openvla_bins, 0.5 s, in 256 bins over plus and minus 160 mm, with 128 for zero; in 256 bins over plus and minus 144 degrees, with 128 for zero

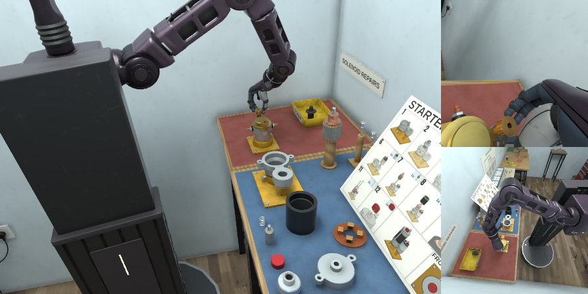R 130 -129 1109, 11 82 56, -71 -33 62, 23, tips 14 20 105, 21 56 106, 5 56 106, -9 36 47, -18 35 43. Base. Camera 645, -11 -82 -56

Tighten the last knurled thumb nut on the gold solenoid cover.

128 129 128 122 81 96 82 127 129 128 127 129 128 128 128 128 128 127 132 128 127 131 128 128 128
